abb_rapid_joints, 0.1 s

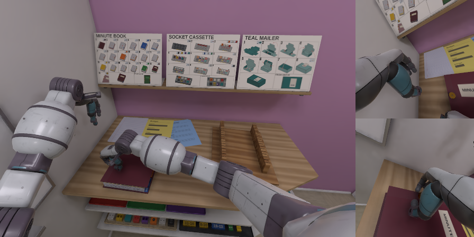R joints 54 22 -54 83 40 -56 11, 774 24 56, 6 4 -100, 81 58 7, 16, tips 24 32 133, 26 84 135, 9 54 93. L joints 67 8 -31 69 23 -78 15, 922 42 281, 5 -2 -100, -98 20 -6, 52, tips 21 -22 153, 30 -94 154, 6 -94 154. Torso joints 557. Base. Head -26 34. Camera 123 -38 737, 75 -36 -56, -44 -90 0
T_ROB_R: MoveAbsJ [54.4,22.0,-54.4,83.1,39.6,-56.2,11.1], vmax, fine, tool0;
T_ROB_R: g_MoveTo 16.1;
T_ROB_R: Set_thumb [24.2,32.5,133.2];
T_ROB_R: Set_index [25.6,83.8,135.2];
T_ROB_R: Set_middle [8.8,54.2,92.7];
T_ROB_L: MoveAbsJ [67.2,8.4,-30.8,69.2,23.3,-78.2,15.4], vmax, fine, tool0;
T_ROB_L: g_MoveTo 51.7;
T_ROB_L: Set_thumb [21.4,-22.1,153.2];
T_ROB_L: Set_index [29.7,-94.0,154.3];
T_ROB_L: Set_middle [5.5,-94.5,154.0];
Set_torso [557.5];
Set_base [0.0,0.0,0.0];
Set_head [-25.9,34.0];

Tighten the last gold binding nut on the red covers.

T_ROB_R: MoveAbsJ [54.9,22.2,-54.1,81.4,41.2,-55.5,9.3], vmax, fine, tool0;
T_ROB_R: g_MoveTo 16.2;
T_ROB_R: Set_thumb [24.1,32.2,133.2];
T_ROB_R: Set_index [25.7,83.6,135.6];
T_ROB_R: Set_middle [8.8,54.2,92.8];
T_ROB_L: MoveAbsJ [67.3,8.3,-30.8,69.0,23.3,-78.0,15.4], vmax, fine, tool0;
T_ROB_L: g_MoveTo 52.0;
T_ROB_L: Set_thumb [21.2,-22.1,153.1];
T_ROB_L: Set_middle [5.8,-94.1,154.5];
Set_base [0.0,0.2,0.0];
